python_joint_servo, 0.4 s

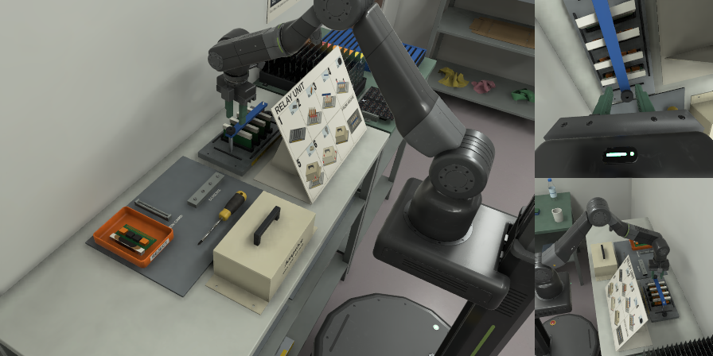R joints -1 55 63 0 62 101, 681 -55 133, 0 0 -100, -98 18 0, 40. Torso joints 527. Base. Camera 74 901 934, 34 -66 -68, -87 -50 5
arm.servo_j([-0.016, 0.966, 1.099, 0.003, 1.078, 1.768])
arm.gripper.move(0.040)
torso.move(0.527)
base.move(0.000, 0.000, 0.000)

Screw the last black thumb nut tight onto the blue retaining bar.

arm.servo_j([0.062, 0.980, 1.071, 0.001, 1.096, 0.877])
